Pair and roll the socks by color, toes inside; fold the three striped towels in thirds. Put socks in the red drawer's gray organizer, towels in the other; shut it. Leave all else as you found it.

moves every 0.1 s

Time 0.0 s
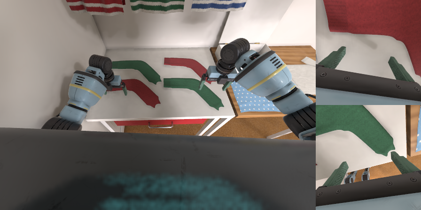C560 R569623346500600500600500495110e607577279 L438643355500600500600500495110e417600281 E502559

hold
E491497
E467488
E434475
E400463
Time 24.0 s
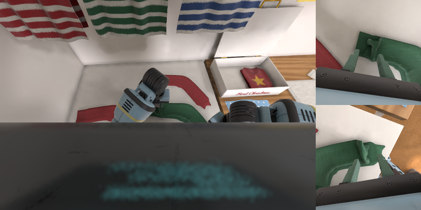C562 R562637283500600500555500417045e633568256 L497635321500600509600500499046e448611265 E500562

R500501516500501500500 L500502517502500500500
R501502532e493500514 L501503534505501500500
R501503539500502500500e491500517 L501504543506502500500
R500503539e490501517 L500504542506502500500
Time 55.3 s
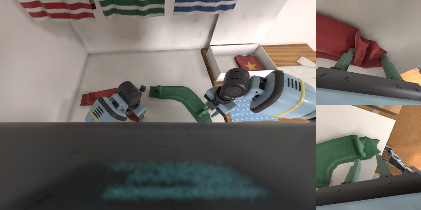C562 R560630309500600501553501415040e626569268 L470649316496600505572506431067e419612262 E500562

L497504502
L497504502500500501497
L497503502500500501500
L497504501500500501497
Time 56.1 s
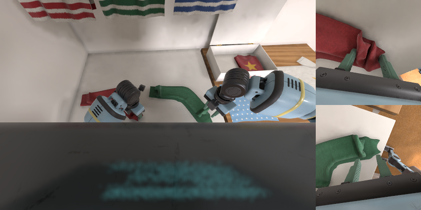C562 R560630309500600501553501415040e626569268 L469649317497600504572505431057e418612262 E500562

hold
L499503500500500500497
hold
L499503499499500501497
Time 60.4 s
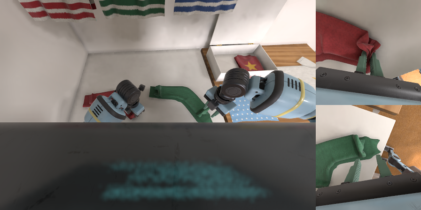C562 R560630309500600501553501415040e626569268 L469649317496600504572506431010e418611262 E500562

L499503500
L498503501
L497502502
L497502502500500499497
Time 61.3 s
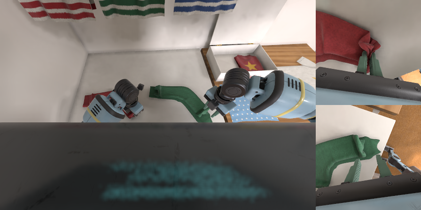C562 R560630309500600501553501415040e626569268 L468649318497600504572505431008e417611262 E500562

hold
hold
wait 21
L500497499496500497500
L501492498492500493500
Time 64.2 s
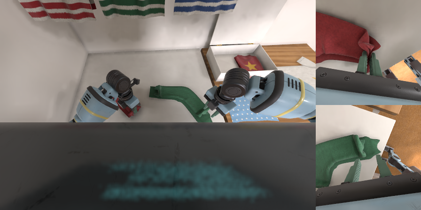C562 R560630309500600501553501415040e626569268 L468643318514598487571481432008e415608266 E500562

L497492503491500490500e487489510
L497493502491500490500e487489510
L498492502491499490500e488489510
L498493502491499490500e489489509
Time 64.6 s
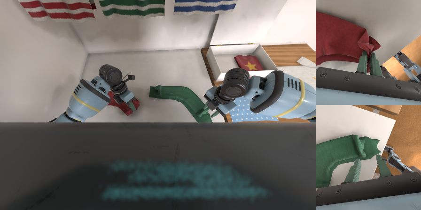C562 R560630309500600500553501415040e626569268 L467640318528593474567462436008e409603271 E500562

L496495503491500490500e490489509
L494498504491500490500e491489509
L494499505491500490500e492489510
L494499506491500490500e494489510
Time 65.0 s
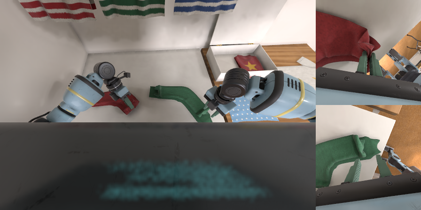C562 R560630309500600501553501415040e626569268 L465639321541583462560444442008e405599274 E500562

L494499505491500490500e499493509
L495499505491500491500
L494503505492500492500
L493506506493500493500
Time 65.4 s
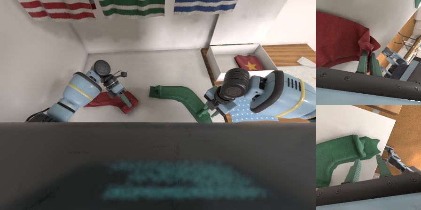C562 R560630309500600501553501415040e626569268 L463639323551572452552430451008e406596278 E500562

L493508507494500493500
L493508506494500494500
L494510505496500496500
L495511505
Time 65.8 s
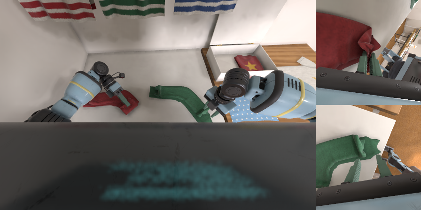C562 R560630309500600501553501415040e626569268 L460643326556564447546423456008e410595281 E500562

L497508502
hold
hold
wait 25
L499502502
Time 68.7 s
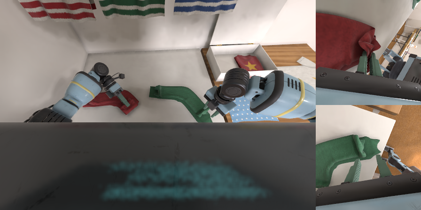C562 R560630309500600500553501415040e626569268 L459644326556564447546423456008e410595282 E500562

L497503503
hold
hold
hold
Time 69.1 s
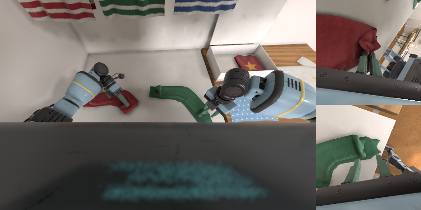C562 R560630309500600500553501415040e626569268 L459645327556564447546423456008e411594282 E500562

L501499499500500500512
L501498499
L501498499
hold
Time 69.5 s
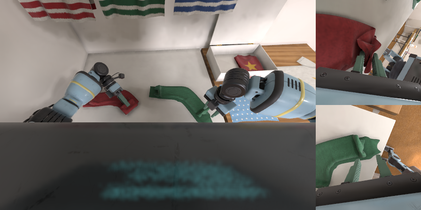C562 R560630309500600500553501415040e626569268 L459644326556564447546423456020e411594282 E500562

hold
hold
L494495506
L489490511
L486487513
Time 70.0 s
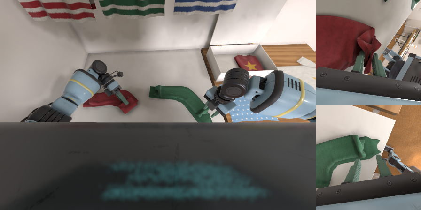C562 R560630309500600501553501415040e626569268 L457642329556564447546423456020e411593284 E500562

L487488511501500501500
L493490507504500505500
L499492502508500509500
L502492498510500511500
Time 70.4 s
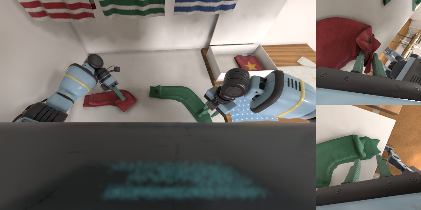C562 R560630309500600500553501415040e626569268 L453638332551571451552430451020e407591284 E500562

L502492498511500511500
L502492498511500511500
L503493498511500511500
L504496497511500512500
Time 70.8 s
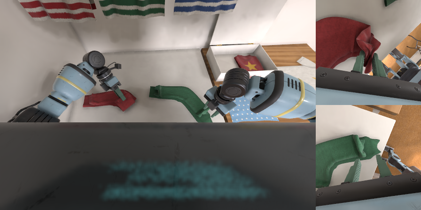C562 R560630309500600500553501415040e626569268 L454634331538586465562448441020e402591280 E500562

L506500495511500512500
L506502494511500513500
L506503494511500513500
L506502495512500512500
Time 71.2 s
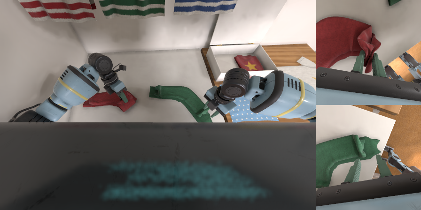C562 R560630309500600500553501415040e626569268 L457635328520596481570472434020e400592278 E500562

L507502495512500512500
L506502494512500513500
L506501494511500512500
L504500497506500507500
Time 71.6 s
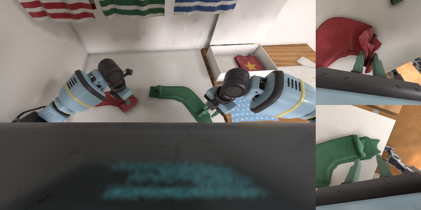C562 R560630309500600500553501415040e626569268 L459636326503600499573497431020e401593278 E500562

L501500499502500503500
hold
hold
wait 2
L499500500 B500499500
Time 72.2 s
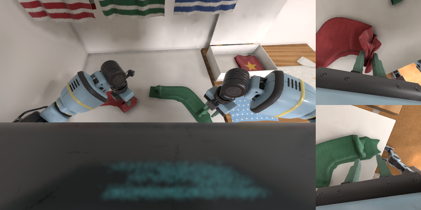C562 R560630309500600501553501415040e626569268 L460636326500600500573500431020e401593278 E500562

L497500500 B500497500
L496500500 B500496500
L495500500 B500494500
L492500500 B500493500
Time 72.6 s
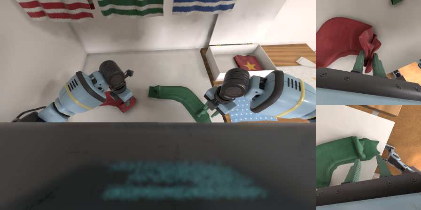C562 R560630309500600500553501415040e626569268 L458636326500600500573500431020e400593277 E500562

L490500500 B500491500
L490500500 B500489500
L489500500 B500488500
L487500500 B500487500
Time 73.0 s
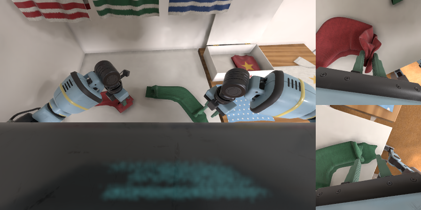C562 R560630309500600500553501415040e627569268 L454636326500600500573500431020e397592276 E500562

L486500500 B500486500
L485500500 B500486500
L485500500 B500485500
L484500500 B500484500
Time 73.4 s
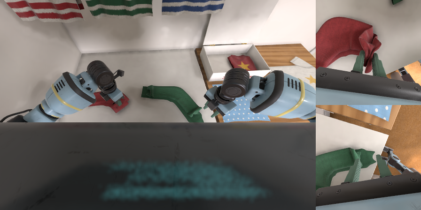C562 R560630309500600500553501415040e626569268 L447636326500600500573500431020e392591273 E500562

L483500500 B500483500
L483500500 B500483500
L483500500 B500484500
L483500500 B500484500
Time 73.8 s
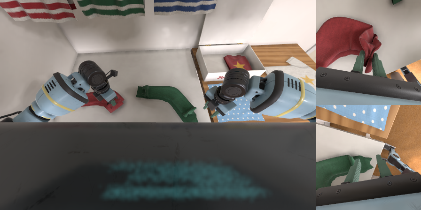C562 R560630309500600500553501415040e626569268 L440636326500600500573500431020e387589271 E500562

L484500500e488492496 B500484500
L484500500e489492496 B500484500
L485500500 B500485500
L486500501 B500486500
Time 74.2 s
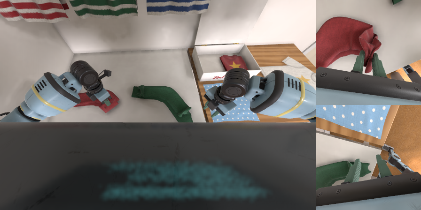C562 R560630309500600501553501415040e626569268 L433636326500600500573500431020e382587268 E500562

L487500500 B500487500
L487500500 B500488500
L489500500 B500489500
L490500500 B500491500
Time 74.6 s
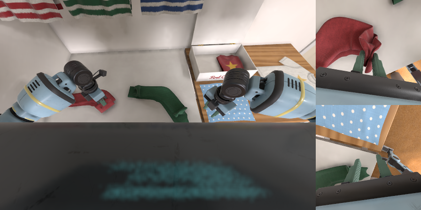C562 R560630309500600500553501415040e626569268 L428636326500600500573500431020e380585266 E500562

L492500500 B500492500
L493501500 B500493500
L495500500 B500495500
L497500500 B500497500
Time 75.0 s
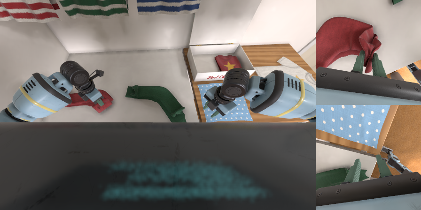C562 R560630309500600500553501415040e626569268 L425636326500600500573500431020e378584265 E500562

hold
hold
hold
hold
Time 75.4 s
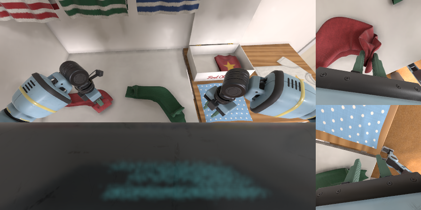C562 R560630309500600500553501415040e626569268 L425636326500600500573500431020e378584265 E500562

hold
Le502504499
Le508514495
Le515523492
Le519526491
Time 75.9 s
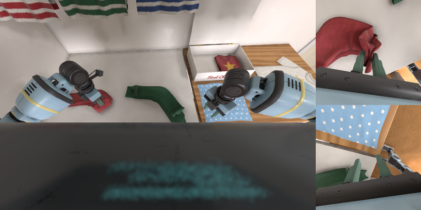C562 R560630309500600501553501415040e626569268 L425636326500600500573500431020e381589263 E500562

L501501499e521526491
Le523525492
Le525524493
Le527522494
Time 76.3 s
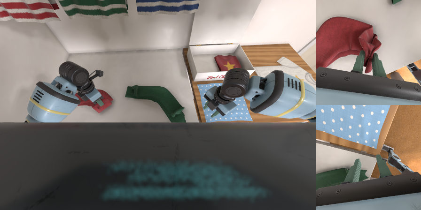C562 R560630309500600500553501415040e626569268 L425636326500600501573500431020e391600259 E500562

Le528521495
Le528518496
L500501499e522513497
Le511506499
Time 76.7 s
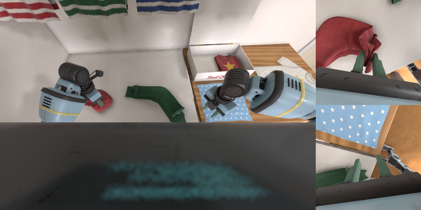C562 R560630309500600500553501415040e626569268 L425636326500600501573500431020e402608257 E500562

hold
hold
hold
hold
L500503500495500495500e497495506
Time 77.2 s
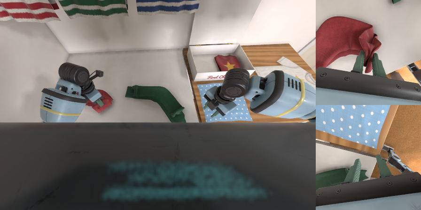C562 R560630309500600501553501415040e626569268 L425636326500600501573501431020e403608257 E500562

L500505500490500489500e494491511
L499506501488500487500e493490513
L499506501488500487500e494491513
L499505500488501488500e495490513
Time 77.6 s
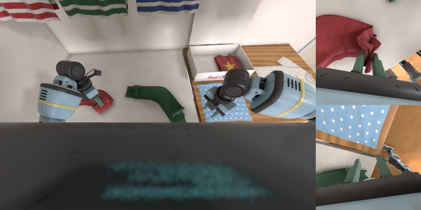C562 R560630309500600500553501415040e626569268 L425638326517597484571477433020e400604262 E500562

L500505500489500488500e496490513
L500506500489500488500e497491512
L500508500489500488500e499492512
L500507500490500489500e501492513
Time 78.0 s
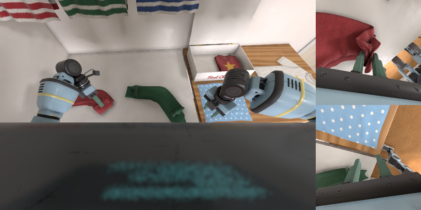C562 R560630309500600500553501415040e626569268 L424641326533589468564454439020e399600268 E500562

L500507500490500489500e502491514
L500509500490500489500e502489516
L500508500490500490500e503489516
L500504500494500494500e502493510
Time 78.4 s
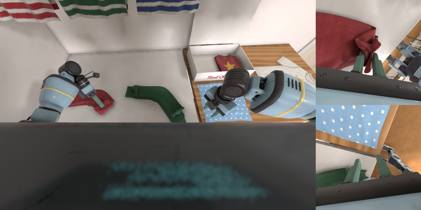C562 R560630309500600501553501415040e626569268 L424644326547576455555435447020e400596274 E500562

Le501498503
hold
hold
L502498498500500500540
